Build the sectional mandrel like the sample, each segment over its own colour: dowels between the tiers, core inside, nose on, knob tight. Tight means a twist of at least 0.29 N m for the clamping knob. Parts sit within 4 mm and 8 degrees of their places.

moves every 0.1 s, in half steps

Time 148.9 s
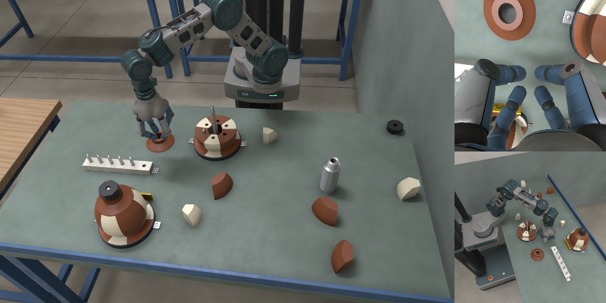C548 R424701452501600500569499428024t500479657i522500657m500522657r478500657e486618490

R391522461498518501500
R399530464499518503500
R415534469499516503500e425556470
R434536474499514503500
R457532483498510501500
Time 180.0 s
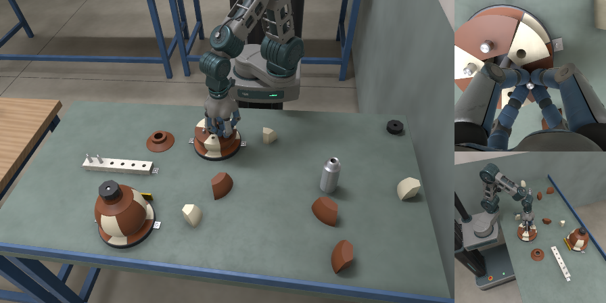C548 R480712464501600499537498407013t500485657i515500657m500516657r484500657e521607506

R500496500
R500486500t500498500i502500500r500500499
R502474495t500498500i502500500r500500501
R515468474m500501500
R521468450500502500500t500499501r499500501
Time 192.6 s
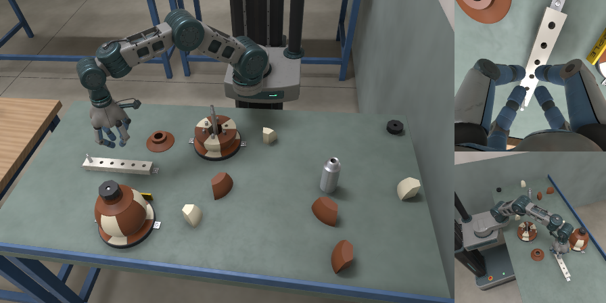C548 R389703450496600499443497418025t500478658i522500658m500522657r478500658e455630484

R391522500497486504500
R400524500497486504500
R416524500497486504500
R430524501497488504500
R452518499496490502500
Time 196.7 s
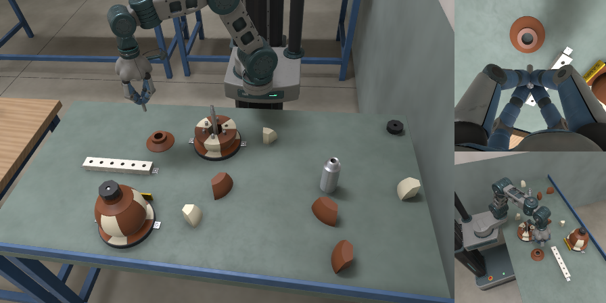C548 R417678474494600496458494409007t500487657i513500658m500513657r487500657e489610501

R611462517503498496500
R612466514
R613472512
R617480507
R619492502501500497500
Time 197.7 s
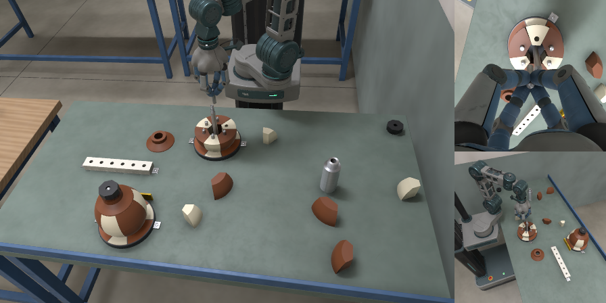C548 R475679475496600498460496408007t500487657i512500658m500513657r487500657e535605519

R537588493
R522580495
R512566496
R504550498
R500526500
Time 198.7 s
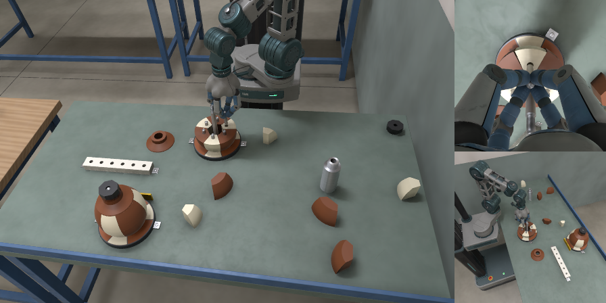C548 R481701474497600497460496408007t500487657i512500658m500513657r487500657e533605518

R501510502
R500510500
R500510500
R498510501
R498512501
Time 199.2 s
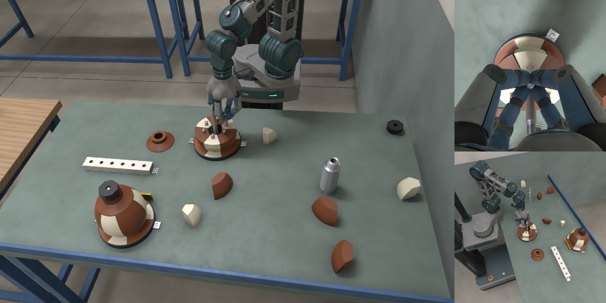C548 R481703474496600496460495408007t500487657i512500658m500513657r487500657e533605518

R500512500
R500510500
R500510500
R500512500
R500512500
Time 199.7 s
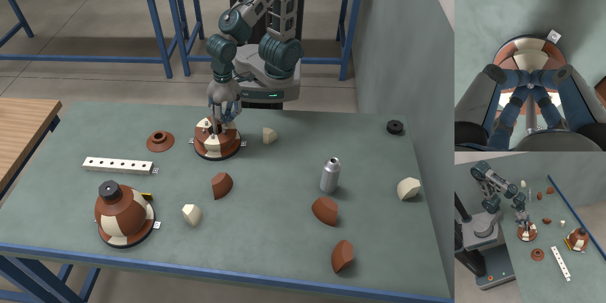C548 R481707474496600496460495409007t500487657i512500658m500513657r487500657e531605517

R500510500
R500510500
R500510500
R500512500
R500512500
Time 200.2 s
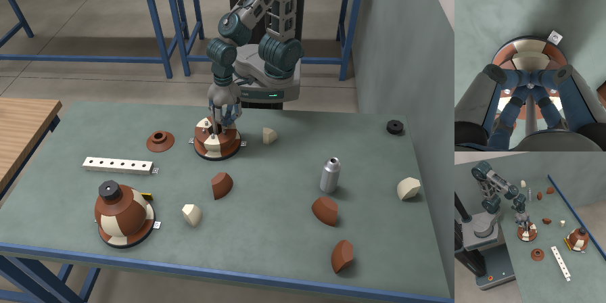C548 R481710474496600496460495409007t500487657i512500658m500513657r487500657e530605515

R500510500
R500510500
R500510500
R500510500
R500506500
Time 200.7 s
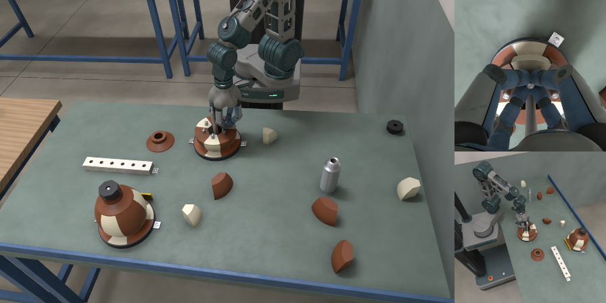C548 R481712474496600496460495408007t500487657i512500657m500513657r487500657e529605514

R500500500
hold
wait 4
Rt500506497i489500494m500490494r511500494
R498502501t500502499i497500498m500497498r503500498
Rt500499500i501500500m500501500r499500500
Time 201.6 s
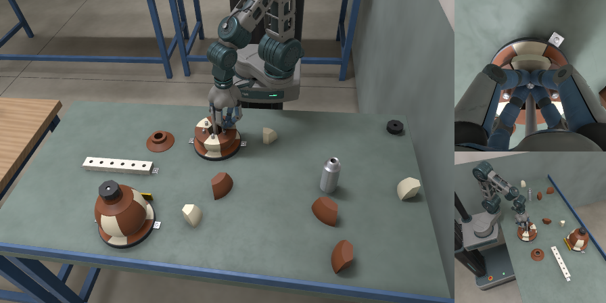C548 R481712474496600496460495409008t500487657i513500657m500514657r487500658e529605514

R500500500t500497500i503500500m500503500r497500500
Rt500495500i504500500m500504500r496500500
R500496500
R500486500i503500500m500502500
R504476500i503500500r498500500
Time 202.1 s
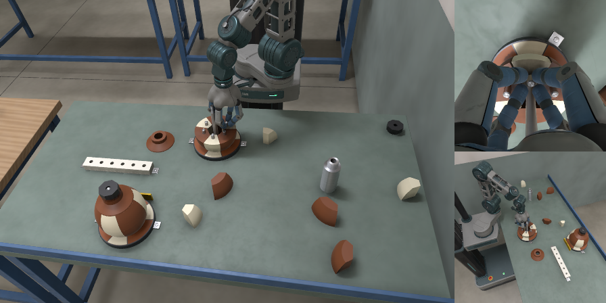C548 R481711474496600496460495409017t500482657i517500657m500518657r482500658e529605515

R525470496i502500500
R545470487500498500500m500501500
R557470462502492499500t500499500
R558470435502488499500t500493500i506500500m500507500r494500500
R545476410504484498500t500482500i518500500m500518500r482500499
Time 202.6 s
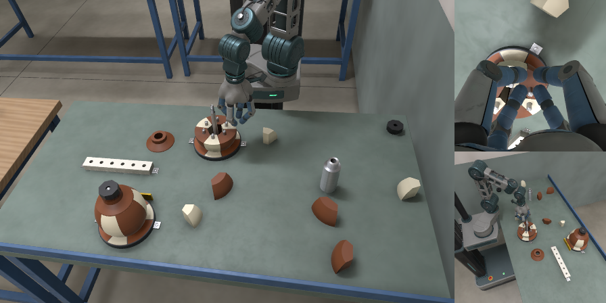C548 R493703466496600497464496407021t500480657i520500657m500520657r480500658e534605519

R531484397504480498500t500474500i526500500m500526500r474500499
R508496389504478498500r479500500
R488506389502476499500t500489500i513500500m500513500e459520406
R472516393501476497500
R459522399502476499500r498500500
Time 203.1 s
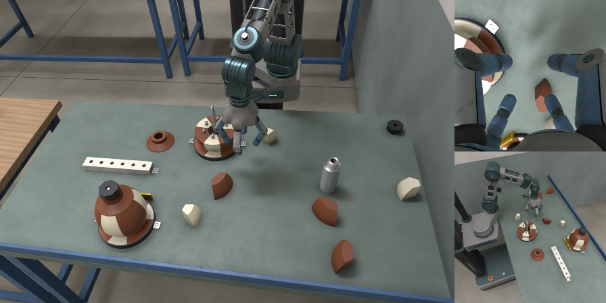C548 R494702438497600500484500401072t500454657i545500657m500545657r455500657e524609498

R445530407502478499500
R440534419500480500500
R446532438500484500500
R453528455500486500500
R463524470498490501500
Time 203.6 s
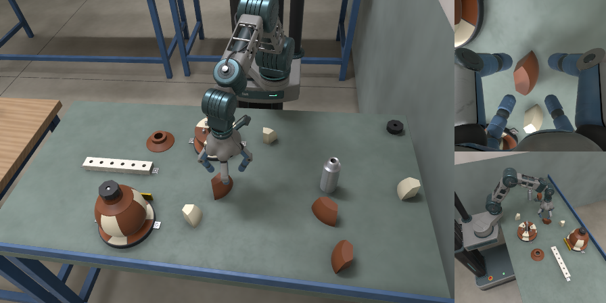C548 R481710419498600503501503400073t500454657i546500657m500546657r454500657e510618477

R474520482498494501500
R489510492
hold
hold
R498500501
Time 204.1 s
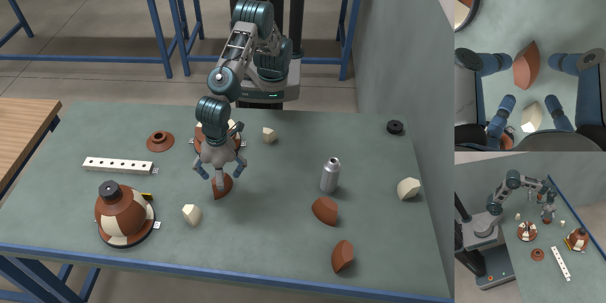C548 R478712416497600502503502400073t500454657i546500657m500546657r454500657e508619475

R498504501
R498516501500498500500
R500532500
R497548499
R498554501t500504500i495500500m500495500r505500500
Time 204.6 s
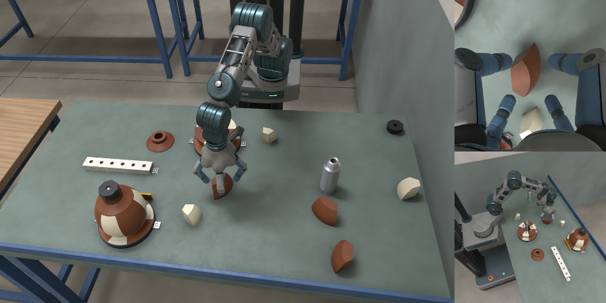C548 R477719416497600502504503400073t500454657i546500657m500546657r454500657e507621473

R499544503
R500530500t500504500i495500500r505500500
R500516500t500504500i495500500m500495500r505500500
Rt500504500i495500500m500495500r505500500
Rt500499500i495500500r500500499
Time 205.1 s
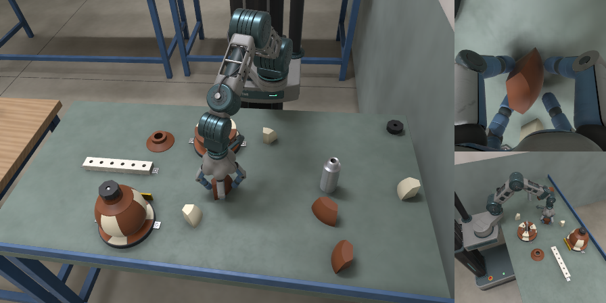C548 R477726416497600502504503400060t500460657i538500657m500539657r460500658e506624471

Ri495500500m500495500r499500500
Ri495500500m500496500
Ri495500500m500496500
Ri495500500m500496500
Ri495500500m500496500
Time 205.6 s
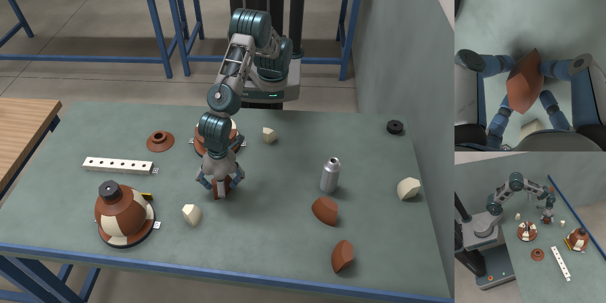C548 R477726416497600502504502400056t500458657i532500657m500533657r459500658e506624471

Ri499500500m500496500
Ri501500500m500496500
Ri498500500m500499500r502500500
Rt500506498i489500496m500491496r510500497
Rt500512497i480500492m500483493r519500494
Rt500515495i476500489m500478490r525500491
Rt500514496
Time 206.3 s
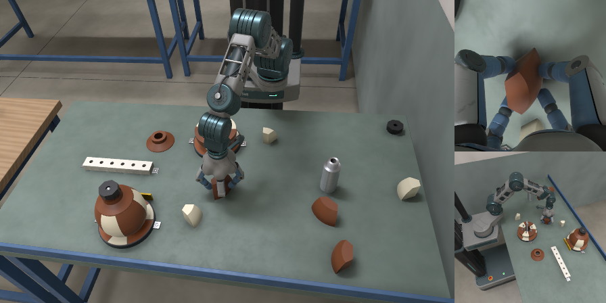C548 R477726416497600502504502400048t500460656i528500657m500527656r461500657e506624471

Rm500481491
R500496500i479500490
R500488500
R501474502
R504458512500498500500
R508446523
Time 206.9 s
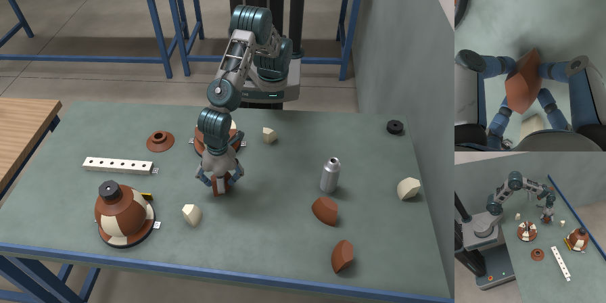C548 R478721417497600502505502400048t500460656i528500657m500527656r461500657e507621473

R513440541500498500500
R520436558500496500500
R524438574500496500500e542460573
R526442586502496499500e547464579
R525448593502496499500
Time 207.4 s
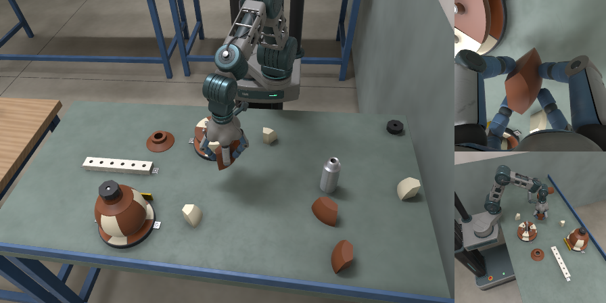C548 R483705433497600501508502400048t500460656i528500657m500527656r461500657e516611490

R520456596502496499500
R511466596502496499500
R501478590
R487494573503498501500
R479510554
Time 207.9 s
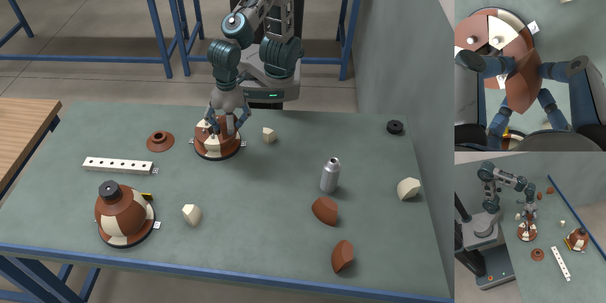C548 R485698457497600501511501401048t500460656i528500657m500527656r461500657e526605510

R480520531
R489520513502500499500
R497512504
hold
R500500500
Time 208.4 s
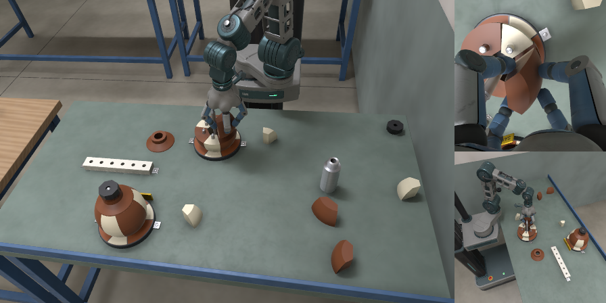C548 R482702461498600502511502401048t500460656i528500657m500527656r461500657e526605510

hold
hold
R498504501
R498508501
R498510501498502501500m499481491
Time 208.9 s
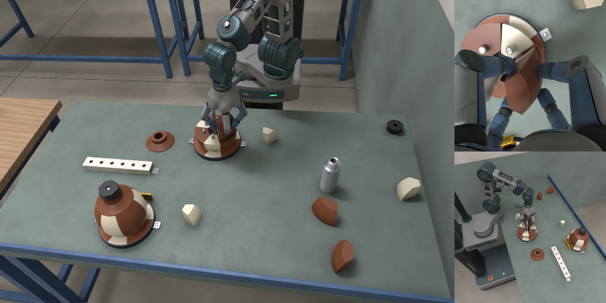C548 R482703461498600502511502401048t500460656i528500657m500527656r461500657e525605509

R498510501m499481491
R500510500m499481492
R500510500m499481492
R500510500m499481492
R500510500m499481491
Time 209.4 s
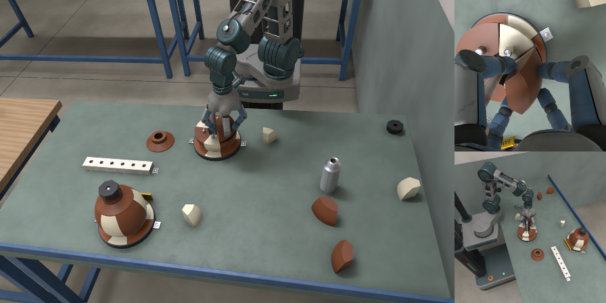C548 R482706461497600501510502401048t500460656i528500657m500527657r461500657e524606509

R500510500m498481491
R500510500m498481491
R500510500m498481491
R500508500m498481491
R500498500m498482492
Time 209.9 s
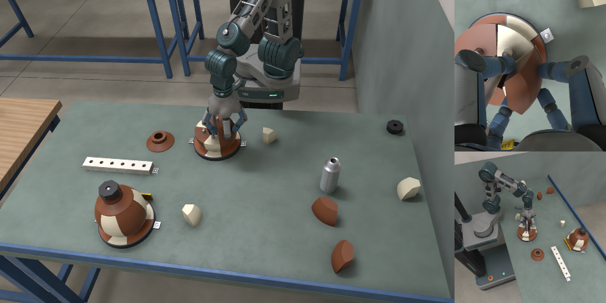C548 R482708461497600501510502401048t500460656i528500657m500527656r461500657e524606507

Rm498482492
Rm498482492
Rm498482491r524499491
Ri479499490m498482491r524499491
Ri479499490m498482492r524499491
R500500500t500512496i481499491m498483492r522499492
Rt500506499i491500497m499492497r510500497
R500502500t500499500i501500500m500501500r499500500
Rt500497500i503500500m500503500r497500500
R498500501t500496500i504500500m500504500r496500500
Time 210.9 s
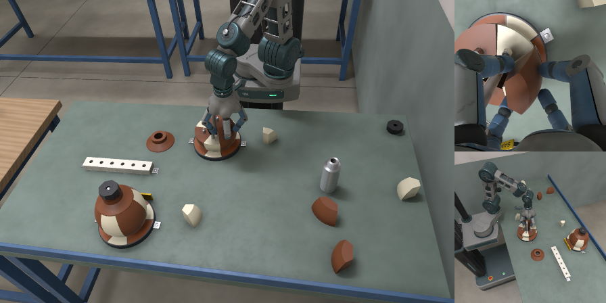C548 R482708461497600501511502401053t500458657i530500657m500530657r458500657e524606508

Rt500496500i504500500m500504500
R500498500t500498500
R500488500t500502500i505500500m500505500r501500500
R500474500i510500500m500510500r501500500
R506458494t500502501m500509501
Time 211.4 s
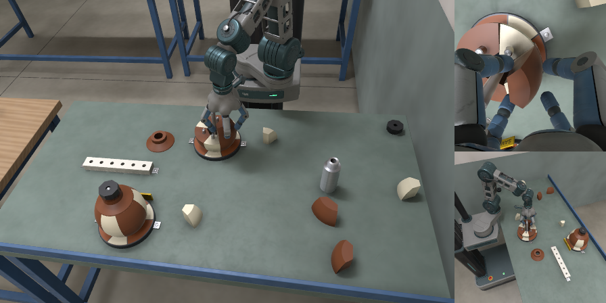C548 R482705461497600501510501401062t500457657i538500657m500538657r457500657e525605509

R514444488t500500501
R532436471
R550432455t500498500i503500500m500504500r498500500
R564444438t500493500i508500500m500508500r493500500
R574460426502502499500
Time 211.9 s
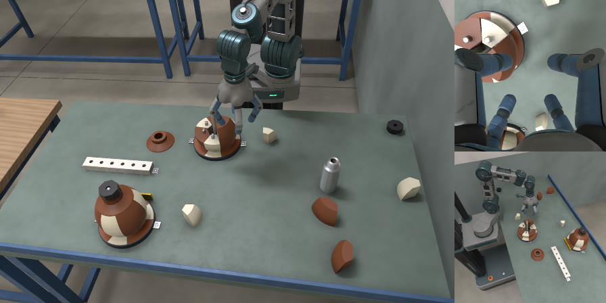C548 R494689450497600501510502401075t500453658i546500657m500546658r454500657e529605511

R580478421501504497500
R582492417501506497500
R582504417501506497500
R580516416499506498500
R580524416498506496500
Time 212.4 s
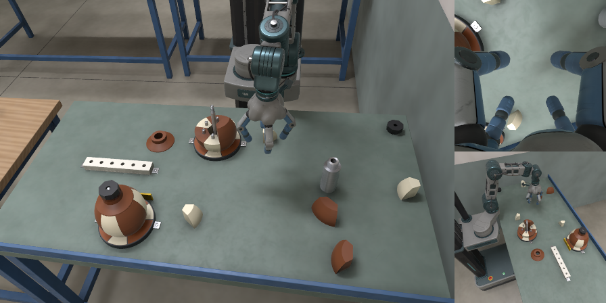C548 R515688428498600503505503400080t500450657i550500657m500549657r450500657e530608498

R578528417498506496500
R576534418498506496500
R576540418498506496500
R576542418498506496500
R573544420498508496500
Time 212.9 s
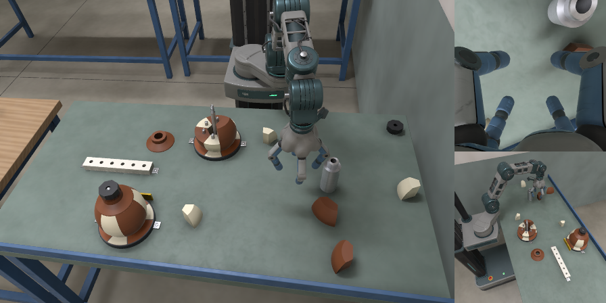C548 R536698407500600503498503400080t500450657i550500657m500549657r450500657e533618477

R569548422498508496500
R567550425498506496500
R556548436496506497500
R545544448496506497500
R533536464498504496500
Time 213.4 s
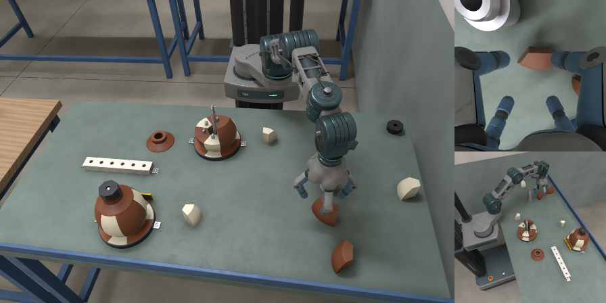C548 R551709390502600503492503400080t500450657i550500657m500549657r450500657e537635460

R519530476499504498500
R507520487
hold
hold
R497516499499498498500
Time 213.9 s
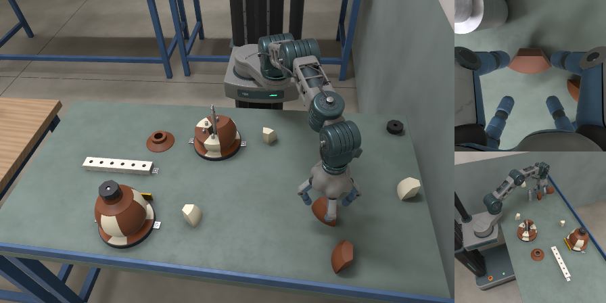C548 R553713388502600503491503400080t500450657i550500657m500549657r450500657e538640456

R497532499e503508501
R496546500499498498500e505512502
R497550499t500505500i495500500m500495500r505500500
R497542499
R498530501t500505500m500495500
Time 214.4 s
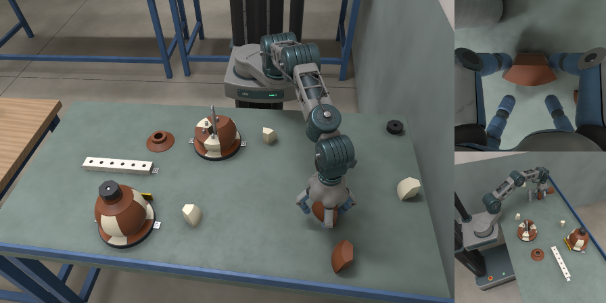C548 R552724388503600502492503400073t500454658i546500657m500546658r454500657e538643456

Rt500505500i495500500m500495500r505500500
R500504500t500499500m500495500r505500500
Rt500498500i501500500m500495500r505500500
Rt500498500i501500500m500495500r505500500
Rm500495500r505500500
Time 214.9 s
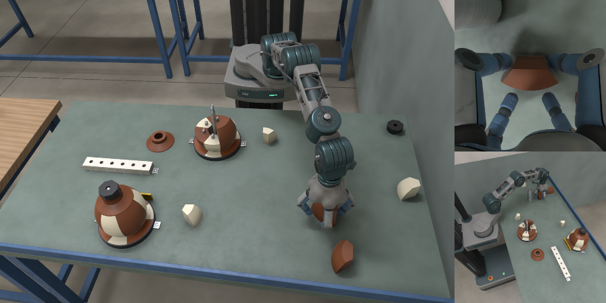C548 R552725388503600502492502400066t500454658i545500657m500539658r461500657e539644456

Rm500495500r505500500
Rm500495500r504500500
Rm500495500r504500500
Rm500495500r504500500
Rm500495500r504500500
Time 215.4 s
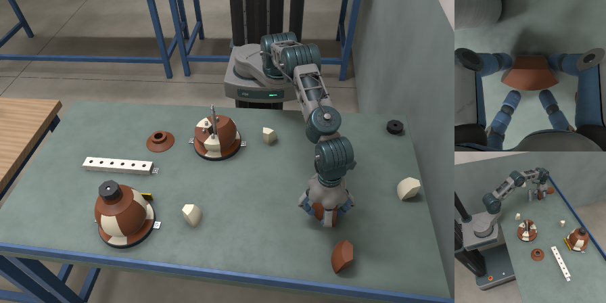C548 R552725388503600502492502400059t500454658i545500657m500532657r467500657e539644456

Rm500495500r504500500
Rm500495500r504500500
Rm500495500r504500500
Rm500495500r504500500
Rm500495500r504500500
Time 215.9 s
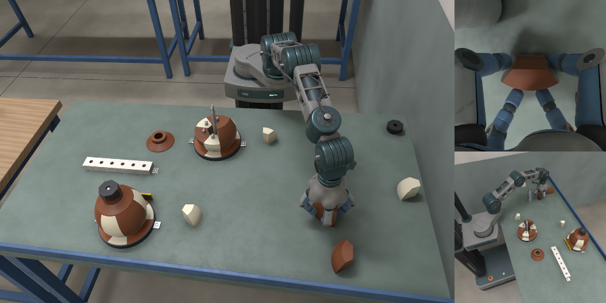C548 R552725388503600502492502400052t500454658i545500657m500524657r473500657e539644456

Rm500495500r504500500
Rm500498500r504500500
Rt500504499i494500499m500495497r504500498
Rt500510497i485500496m500487493r511500494
Rt500516495i477500493m500479488r518500490
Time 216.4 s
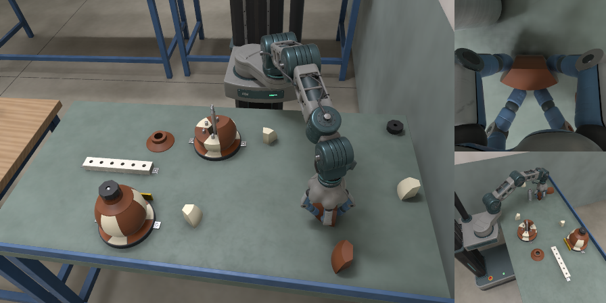C548 R552725388503600502492502400046t500456657i543500657m500521656r480500655e539644456

Rt500516496i478500493m500479489r517500491
Ri478500493r514500493
Rm500481490r513500494
Rm500482491
Rt500515496
hold
R500498500
R498486501
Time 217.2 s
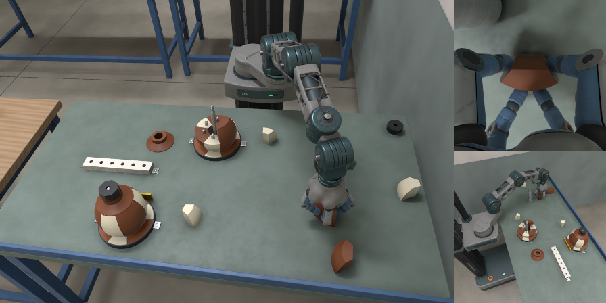C548 R552725388503600502492502400044t500456657i542500657m500519656r481500654e539644456

R491472500
R471462497499504498500
R449456498499506498500
R425452500500506500500
R409452504500506500500
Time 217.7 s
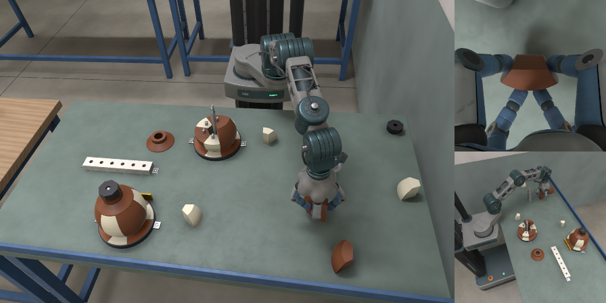C548 R543716387503600501489502401044t500456657i542500657m500519656r482500654e533638457

R398456509502508499500m501483491r512499494
R390458516502510499500m501483491
R390460523500510500500i477499493m501483491e453472523
R392464531501508502500i477499493m502483491r511499494
R397468540501508502500i477499493m502483492
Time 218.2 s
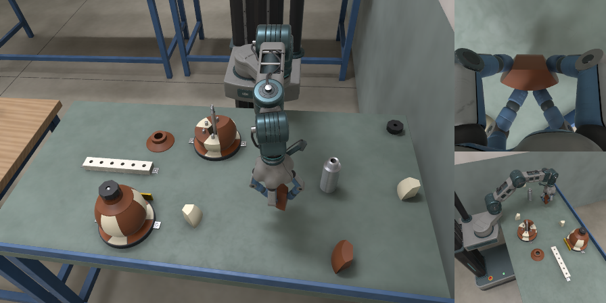C548 R514705393504600501482502402044t500456657i542500657m500519656r481500654e520630463

R395472545500510500500i478499493m502483492
R397474553500510500500i477499492m502483491r511499494
R403476559503508501500i477499493m502483491r511499495
R407480568503508501500i477499493m502483491r511499495
R411482575501508502500i477499493m502483491r511499495
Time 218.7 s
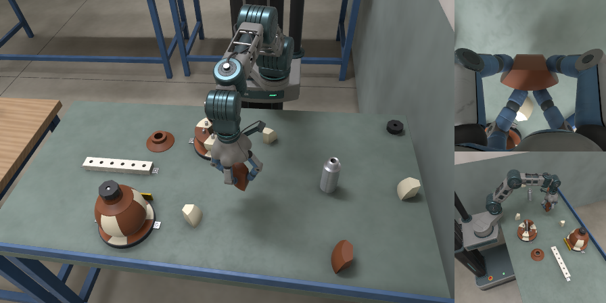C548 R488699407504600501474502404044t500456657i542500657m500519656r482500654e510621473

R418484583500508500500i477499493m502483491r511499495
R424488586502508499500i477499493m502483491r511499495
R429494593503510501500i477499493m502483491r511499495e494482548
R435496599503510501500i477499492m503483491r511499494
R445496605501508502500i477499492m503483491r511499494
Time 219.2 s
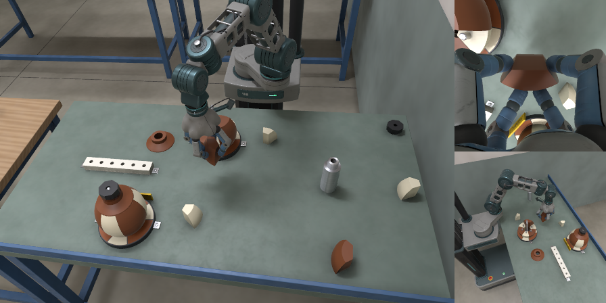C548 R468697431504600501466502406044t500456657i542500657m500519656r482500655e507614487

R450500604501508502500i477499492m503483491r511499494
R458504604502506499500i477499492m503483491r511499495
R468504601502506499500i477499492m503483491r510499495
R478506589i477498492m503483491r510498495
R487508573503502501500i477498492m503483491r511498495
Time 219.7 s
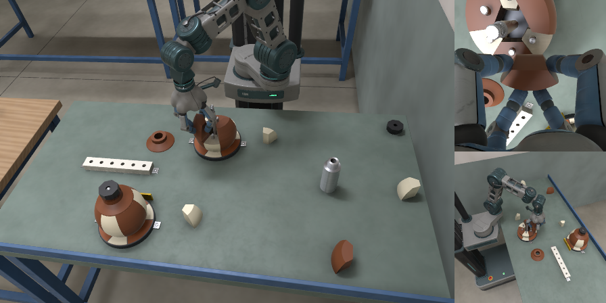C548 R457698458504600500461501408044t500456657i542500657m500519656r482500655e509609500

R494516544i477498492m503483491r511498495
R499520519i477498492m503484491r510498495
R500514504i477498492m503484491r510498495
Ri477498492m503484492r510498495
Rt500516496i477498492m503484492r510498495
